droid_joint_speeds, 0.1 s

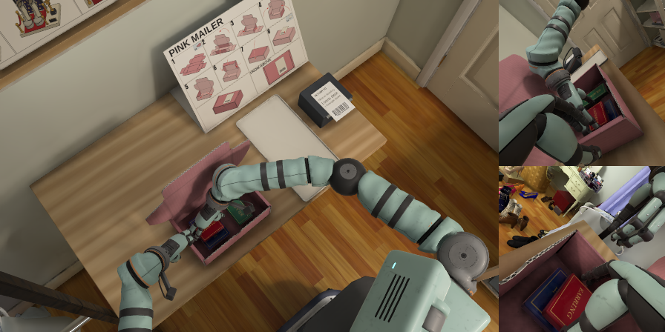R joints 96 15 -82 51 134 -60 -29, 555 127 897, 0 0 -100, 2 100 0, 81, tips 13 -10 103, 18 88 105, 3 89 105. L joints 83 78 -74 96 -68 59 114, 527 222 976, 3 -10 -99, -29 95 -10, 32, tips 13 -17 105, 18 -61 106, 4 -61 105. Torso joints 218. Base. Camera 217 257 2222, 28 -23 -93, -64 -77 0

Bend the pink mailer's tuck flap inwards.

[0.25, 0.20, 0.11, 0.21, 0.09, -0.23, 0.28, 0.00, 0.000, 0.000, 0.000, 0.000, 0.000, 0.000, 0.000, 0.000, 0.000, 0.00, 0.00, 0.00, 0.01, 0.00, 0.00, 0.01, 0.60, 0.000, 0.000, 0.000, 0.000, 0.000, 0.000, 0.000, 0.000, 0.000, 0.000, 0.000, 0.000, 0.00]
